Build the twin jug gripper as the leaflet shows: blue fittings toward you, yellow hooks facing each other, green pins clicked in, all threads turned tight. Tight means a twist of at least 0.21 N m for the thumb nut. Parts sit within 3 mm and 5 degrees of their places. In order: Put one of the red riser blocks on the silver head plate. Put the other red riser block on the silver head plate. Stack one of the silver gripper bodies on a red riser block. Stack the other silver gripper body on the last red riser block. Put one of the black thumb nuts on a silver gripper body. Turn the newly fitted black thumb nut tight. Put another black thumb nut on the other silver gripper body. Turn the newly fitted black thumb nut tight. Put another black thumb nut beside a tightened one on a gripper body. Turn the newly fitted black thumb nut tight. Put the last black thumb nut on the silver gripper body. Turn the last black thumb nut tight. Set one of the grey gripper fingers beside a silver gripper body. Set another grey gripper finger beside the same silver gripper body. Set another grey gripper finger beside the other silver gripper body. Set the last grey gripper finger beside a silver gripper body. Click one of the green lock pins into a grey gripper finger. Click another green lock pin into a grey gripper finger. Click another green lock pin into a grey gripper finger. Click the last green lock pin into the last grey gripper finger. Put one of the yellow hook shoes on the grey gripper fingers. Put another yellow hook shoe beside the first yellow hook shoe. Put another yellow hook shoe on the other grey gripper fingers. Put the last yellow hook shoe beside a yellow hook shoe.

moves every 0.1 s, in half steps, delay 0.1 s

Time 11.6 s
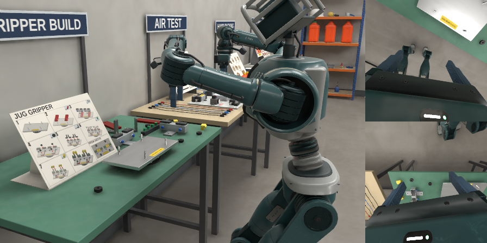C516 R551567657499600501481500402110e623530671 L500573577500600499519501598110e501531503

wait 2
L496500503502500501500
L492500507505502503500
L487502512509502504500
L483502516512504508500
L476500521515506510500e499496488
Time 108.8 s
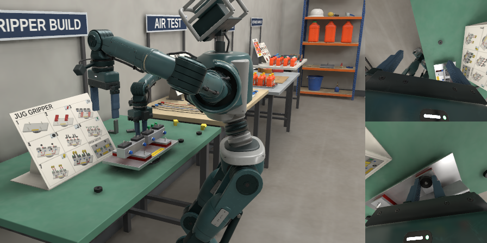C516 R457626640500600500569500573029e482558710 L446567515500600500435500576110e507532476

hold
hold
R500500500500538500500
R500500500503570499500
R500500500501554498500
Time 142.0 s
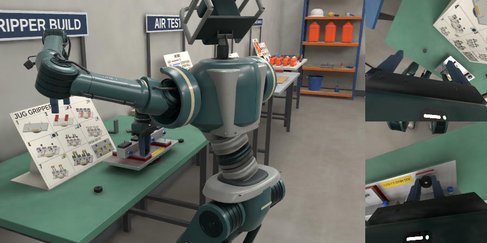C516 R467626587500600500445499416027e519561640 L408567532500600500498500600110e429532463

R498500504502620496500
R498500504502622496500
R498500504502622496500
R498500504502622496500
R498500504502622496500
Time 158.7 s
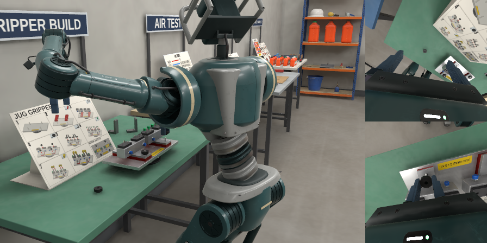C516 R485619628500600500457500410029e554563659 L408567532500600500498500600110e429532463

hold
hold
hold
R503508499
R504514497502500501500
R504516497
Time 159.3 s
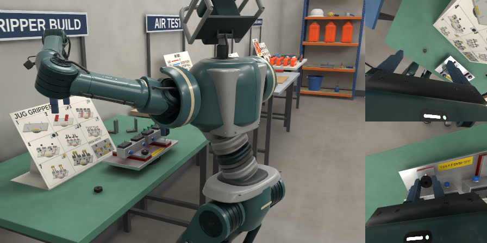C516 R486620628500600500459500409029e554563659 L408567532500600500498500600110e429532463

R500512500
R500512500
R500514500
R501516498
R500514500
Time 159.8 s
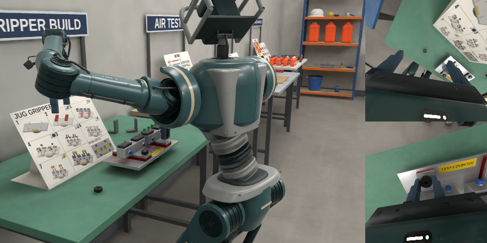C516 R486624628500600501459501409029e554565659 L408567532500600500498500600110e429532463

hold
hold
hold
R500502500500548500500e498500499
R500502500501594498500
R500502500499614497500
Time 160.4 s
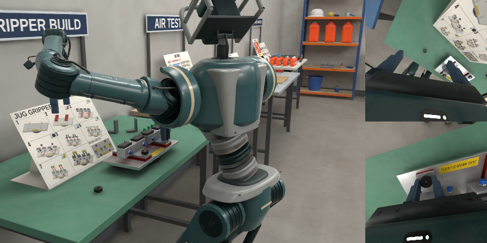C516 R486625628500600501448501415029e554565659 L408567532500600500498500600110e429532463

R498502499499616497500
R498502499501616498500
R497502501501616498500
R499502502501616498500
R499502502499614497500
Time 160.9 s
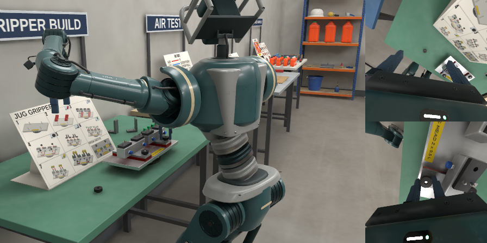C516 R486625628500600500400500503028e554568658 L408567532500600500498500600110e429532463

R499502502499614497500
R499502502500616496500
R499502502502616496500
R499502502501616498500
R499502502499616497500
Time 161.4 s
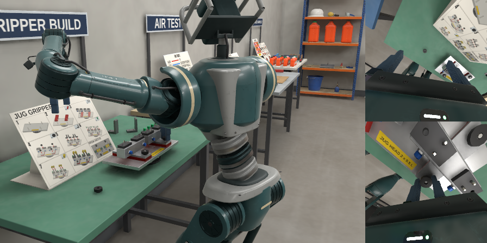C516 R486625628501600499445501583028e555572658 L408567532500600500498500600110e429532463

R499502502499616497500
R498502504499616497500
R498502504501614498500
R498502504501616498500
R501502503501616498500
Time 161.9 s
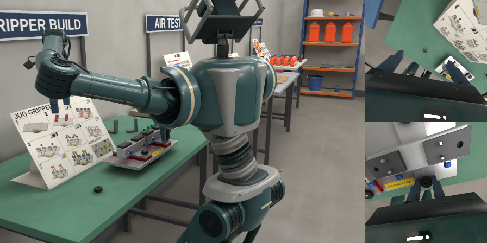C516 R486625627500600498546502589028e556576657 L408567532500600500498500600110e429532463

R501502503501616498500
R501502503499616497500
R501502503499614497500
R500502500499614497500
R499502502499616497500e496512494
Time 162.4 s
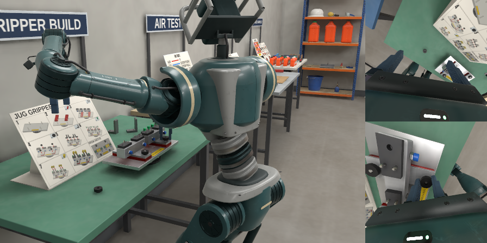C516 R486625628498600499600502493027e557581655 L408567532500600500498500600110e429531463

R499502502500608496500
R499500502501568498500
R499500502501526498500
hold
hold
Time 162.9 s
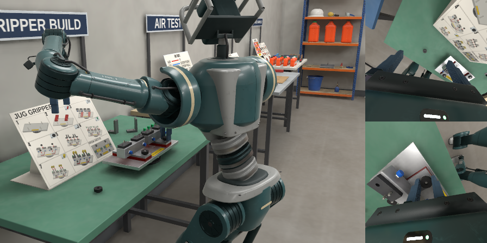C516 R486625628498600500570502428027e557583654 L408567532500600500498500600110e429532463

R499500502500450500511
R499500502500402500500
R499500502500382500500
R498498499500382500500
R499498497500382500500
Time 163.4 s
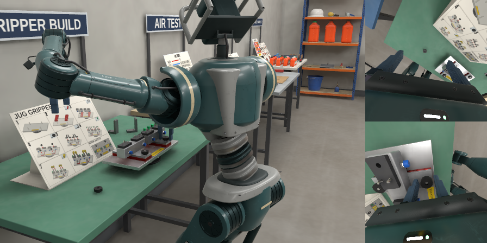C516 R486626628499600500594501466038e556581655 L408567532500600500498500600110e429532463

R499500497502382501500
R500500500501382503500
R502498501499380502500
R500500500499380502500
R500500500499382502500
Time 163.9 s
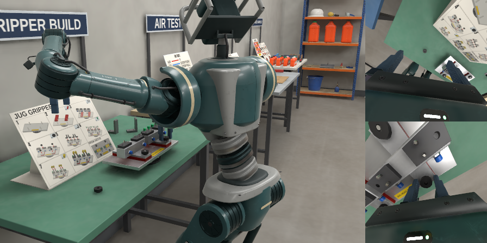C516 R486625628500600500574500567038e556576656 L408567532500600500498500600110e429531463

R500500500499382502500
R500500500499382502500
R500500500499382502500
R500500500499382502500e499478506
R500500500501382503500
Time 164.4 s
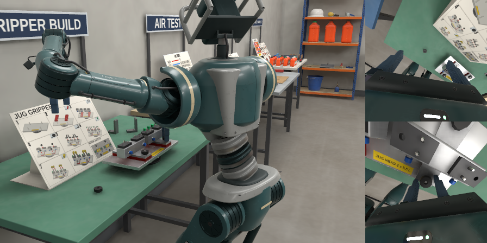C516 R486625628500600500464500593038e555572657 L408567532500600500498500600110e429531463

R500500500501382503500
R500500500499382502500
R500500500499382502500
R500500500499382502500
R500500500499380502500
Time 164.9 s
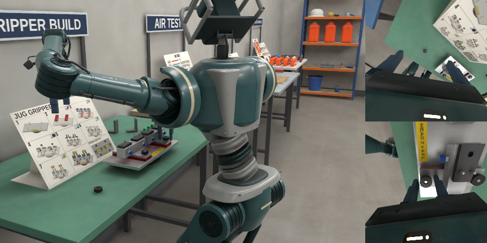C516 R486625628500600500401500511038e555568658 L408567532500600500498500600110e429532463

R500500500499380502500
R500500500499382502500
R500500500499382502500
R500500500499382502500
R500500500501382503500
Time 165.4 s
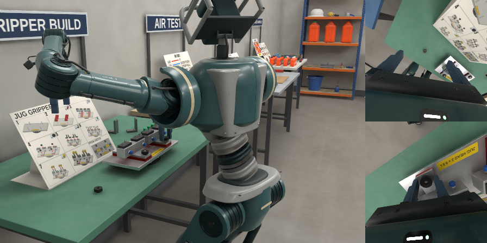C516 R486625628500600500436500424038e555566659 L408567532500600500498500600110e429532463

R500500500501398503462e499486502
R500500500500478500500
R500500500501566498500
R500500500501612498500
R500500500501620498500
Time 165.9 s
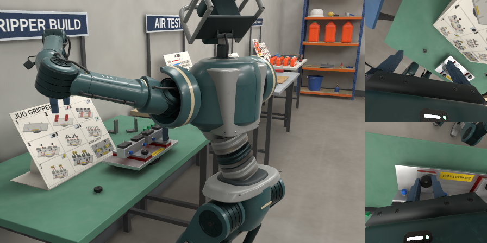C516 R486625628500600500492500400028e554564659 L408567532500600500498500600110e429531463

R500500500499620497500
R500500500499620497500
R500500500500620496500
R500500500500620496500
R499500502500622496500
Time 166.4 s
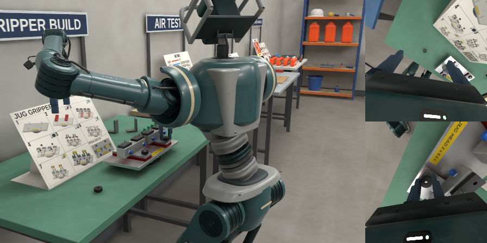C516 R486625628499600500408499462027e555567659 L408567532500600500498500600110e429531463

R499500502502622496500
R499500502502620496500
R499500502499620497500
R499500502499620497500
R499500502499620497500
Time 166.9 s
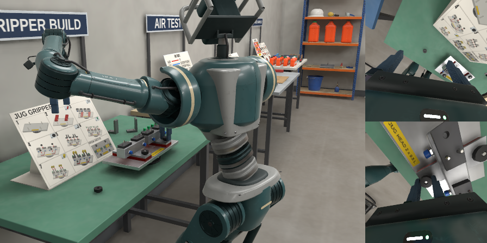C516 R486625628499600500432499573027e555571658 L408567532500600500498500600110e429531463

R499500502499620497500
R499500502499620497500
R499500502499620497500
R499500502499620497500
R499500502499622497500e499510497
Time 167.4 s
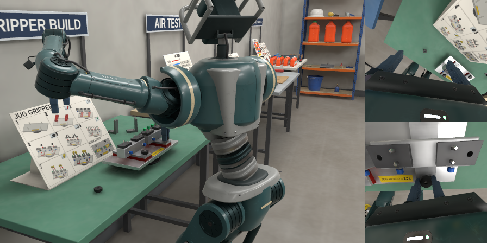C516 R486625628499600500524500597027e556575657 L408567532500600500498500600110e429531463

R499500502499622497500
R499500502499620497500
R499500502500620496500
R499500502500620496500
R499500502502620496500
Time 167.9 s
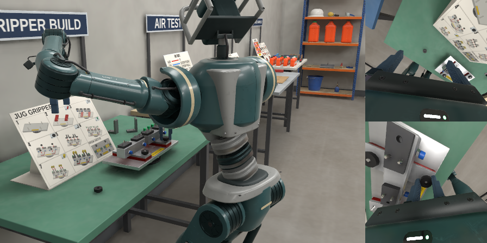C516 R486626627499600500599501511027e556579656 L408567532500600500498500600110e429532463

R499500502502620496500
R499500502499612497500
R499500502499572497500
hold
hold
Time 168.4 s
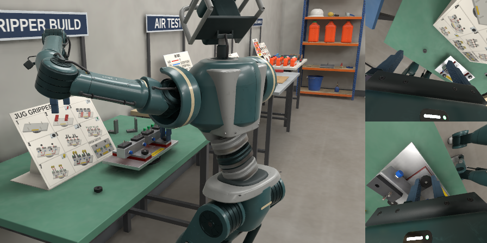C516 R486626627499600500568501427027e556584654 L408567532500600500498500600110e429532463

hold
R499500502500452500511
R499500502500402500500
R500500500498380499500
R500500500499380502500
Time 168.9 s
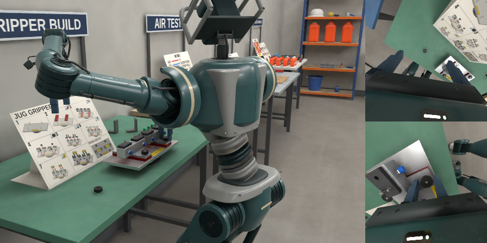C516 R486626628499600501586501449038e556582654 L408567532500600500498500600110e429532463

R502500501499380502500
R502500501499380502500
R500500500499380502500
R498500499501380503500
R498500499501380503500
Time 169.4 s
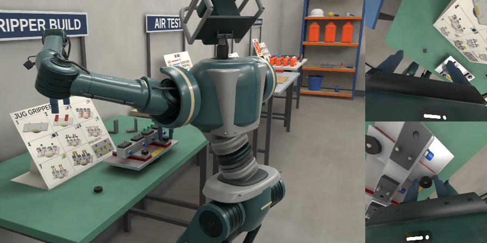C516 R486626628500600500589500545038e556577656 L408567532500600500498500600110e429532463

R500498500499380502500
R500500500499380502500
R500500500499380502500e499478506
R501500498499380502500
R500498500499380502500
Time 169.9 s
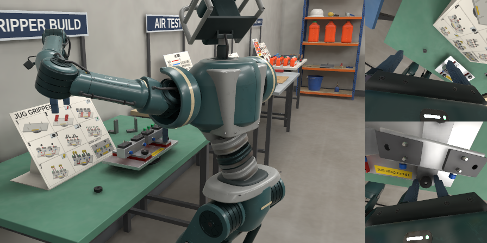C516 R486626628500600500489500599038e555573657 L408567532500600500498500600110e429532463

R500500500499380502500
R500500500499380502500
R500500500499380502500
R500500500501382503500
R500500500501382503500
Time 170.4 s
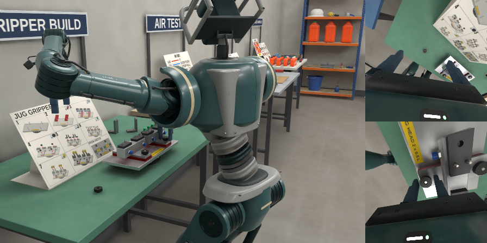C516 R486626628500600500406500535038e555569658 L408567532500600500498500600110e429532463

R500500500499380502500
R500500500499380502500
R500500500499380502500e496480503
R500500500499380502500
R500500500499380502500
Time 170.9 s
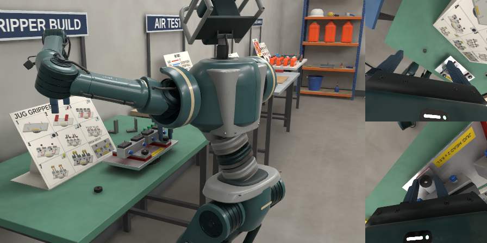C516 R486626628500600500419500441038e555566659 L408567532500600500498500600110e429532463

R500500500499380502500
R500500500499396502462
R500500500500478500500
R500500500501566498500
R500500500501612498500
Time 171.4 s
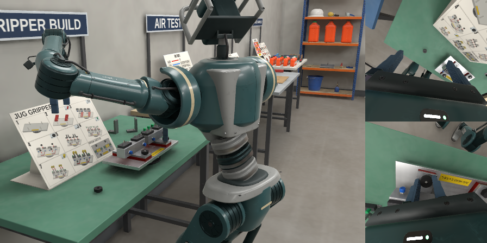C516 R486626628500600500499500400028e554564659 L408567532500600500498500600110e429532463

R500500500501620498500
R500500500501620498500
R500500500499620497500
R500500500499620497500
R500500500500620496500
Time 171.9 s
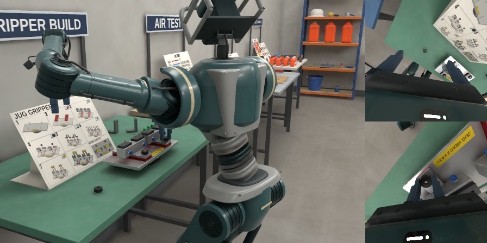C516 R486626628499600500412499452027e555567659 L408567532500600500498500600110e429532463

R500500500500620496500
R500500500500620496500
R500500500500620496500
R499500502500620496500
R499500502499620497500
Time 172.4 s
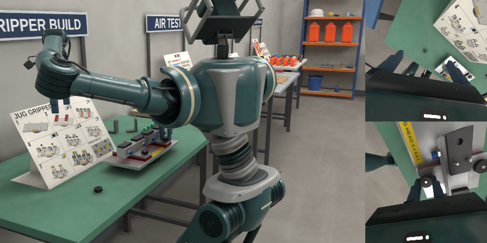C516 R486626628499600500412499548027e555570658 L408567532500600500498500600110e429532463

R499500502499622497500
R499500502499622497500
R499500502499620497500
R499500502499620497500
R499500502499620497500
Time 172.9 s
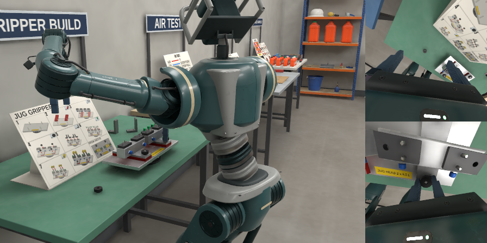C516 R486626628499600500503500600027e556574657 L408567532500600500498500600110e429532463

R499500502499620497500
R499500502499620497500
R499500502499620497500
R498500504499622497500
R498500504500622496500
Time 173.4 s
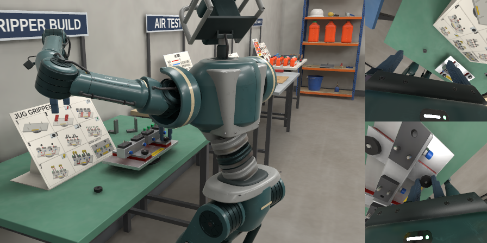C516 R486626627499600500595501532027e556579656 L408567532500600500498500600110e429532463

R498500504500620496500
R498500504502620496500e498512495
R500500504502612496500
R500500504499572497500
hold
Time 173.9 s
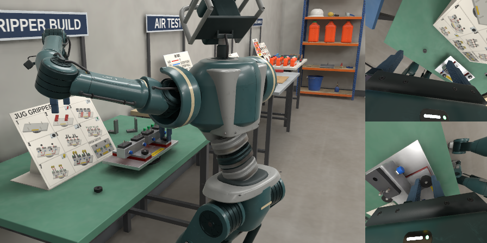C516 R486626627499600500579501439027e556583654 L408567532500600500498500600110e429532463

hold
R501500503501500498500
hold
hold
R501500503500452500511
R501500503500402500500
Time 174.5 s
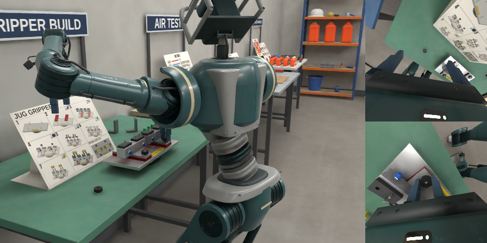C516 R486626627499600500566501425028e556584654 L408567532500600500498500600110e429532463

R499500502500380500500
R498500499500380500500
R500500500499380502500
R500500500499380502500
R500500500499380502500
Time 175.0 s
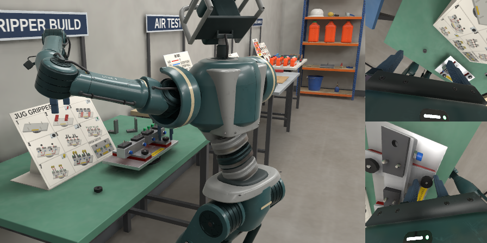C516 R485626628500600500597500524038e556579655 L408567532500600500498500600110e429532463

R500498500501380503500
R501500498501380503500
R501500498499380502500
R500500500499380502500
R499500502499380502500e499478506
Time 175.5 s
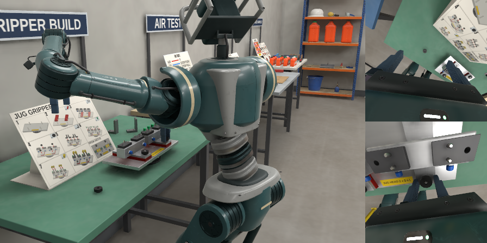C516 R486626628500600500523500597038e555575657 L408567532500600500498500600110e429532463

R500500500499380502500
R500500500499380502500
R500500500499380502500
R500500500499380502500
R500498500499380502500
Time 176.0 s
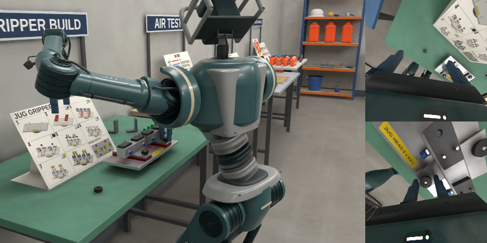C516 R485626628500600500423500564038e555570658 L408567532500600500498500600110e429532463

R500500500499380502500
R500500500499380502500
R500500500499380502500
R500500500499380502500
R500500500499380502500e498480504
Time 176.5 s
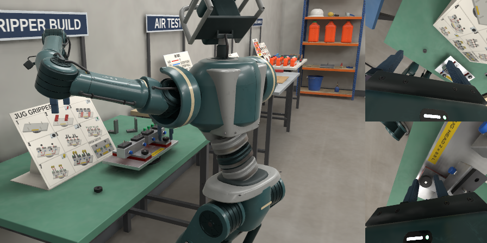C516 R486626628500600500408500460038e555567659 L408567532500600500498500600110e429532463

R500500500499380502500
R500500500499380502500
R501500498499380502500
R500500500499396502462
R500500500499478502500
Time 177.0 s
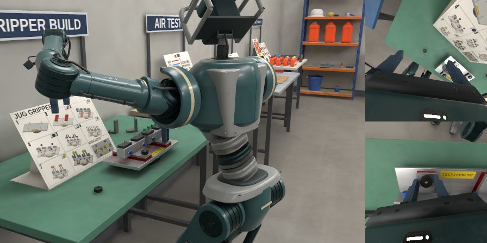C516 R486626628500600500493500400037e554564659 L408567532500600500498500600110e429532463

R500500500500568500500
R500500500501612498500
R500500500501620498500
R500500500499620497500
R500500500500620496500
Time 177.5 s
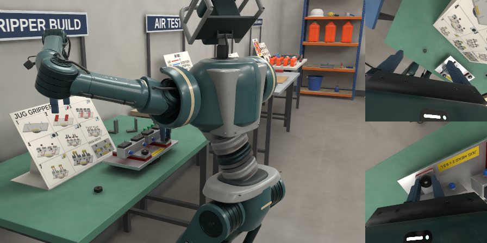C516 R486626628499600500441499420027e555565659 L408567532500600500498500600110e429532463

R500500500500620496500
R500500500499620497500
R500500500499620497500
R500500500500620496500
R500500500500620496500
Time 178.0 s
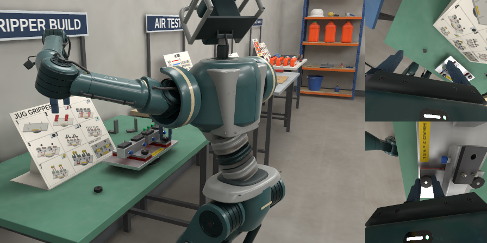C516 R486626628499600500404499527027e556569658 L408567532500600500498500600110e429532463

R500500500500620496500
R499500502499620497500
R499500502499620497500
R499500502499620497500
R499500502499622497500
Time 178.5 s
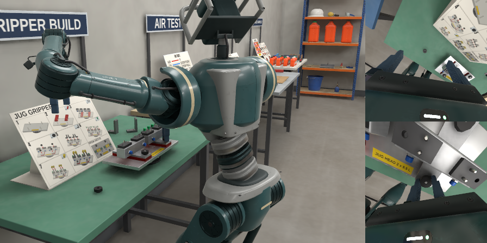C516 R486626628499600501481499598027e556572658 L408567532500600500498500600110e429532463

R499500502499622497500
R499500502499620497500
R499500502499620497500
R499500502499620497500e497508496
R498500504499620497500
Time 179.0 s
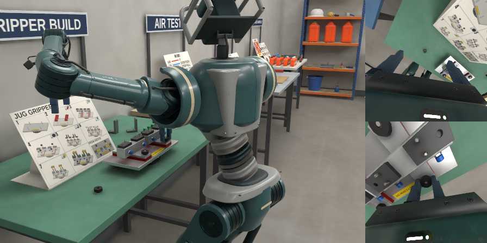C516 R486626627499600500579501561027e556577656 L408567532500600500498500600110e429532463

R498500504499620497500
R498500504502622496500
R498500504502622496500
R500500504500620496500
R500500504499612497500
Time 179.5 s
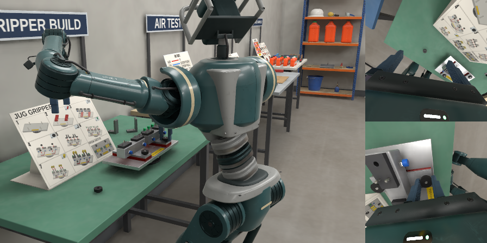C516 R486626627499600500594501467027e556581655 L408567532500600500498500600110e429532463

R500500504499572497500
hold
hold
hold
R501500503501452498511
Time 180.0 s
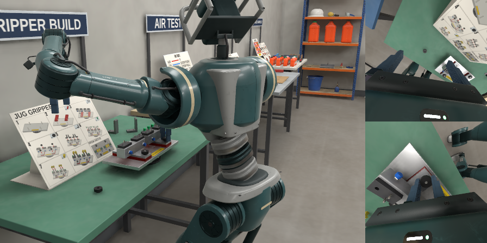C516 R486626627499600500564501423027e556583654 L408567532500600500498500600110e429532463

R501500503500404500500
R499500502500382500500
R500500500500380500500
R501500498499380502500
R500500500499382502500
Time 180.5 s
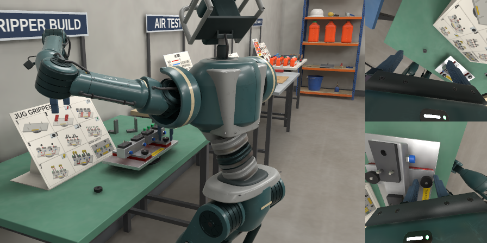C516 R486626628500600500600500501038e556580655 L408567532500600500498500600110e429532463

R500500500499382502500
R498498499499380502500
R500500500499380502500
R500500500499382502500
R500500500499382502500
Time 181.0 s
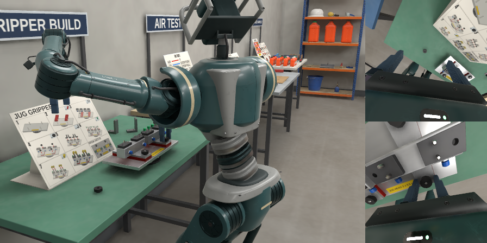C516 R486626628500600500545500589038e555575657 L408567532500600500498500600110e429532463

R500500500501380503500e499478506
R500500500501380503500
R500500500499382502500
R500500500499382502500
R500500500499382502500
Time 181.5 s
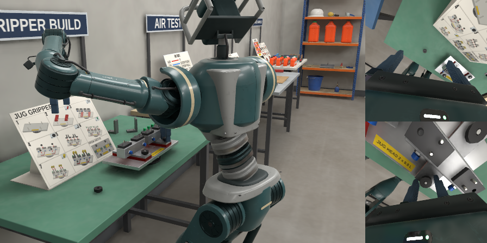C516 R486626628500600500441500581038e555571658 L408567532500600500498500600110e429532463

R501500498499380502500
R500500500499380502500
R500498500499382502500
R500500500499382502500
R500500500499380502500
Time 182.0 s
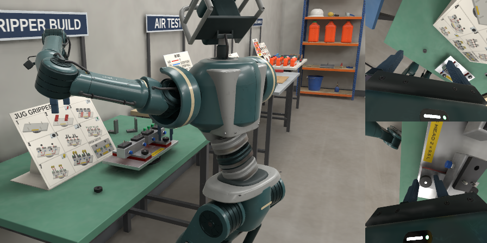C516 R486626628500600500401500485038e555568658 L408567532500600500498500600110e429532463

R500500500499380502500e496480503
R500500500499382502500
R500500500501382503500
R500500500499382502500
R500500500499396502462
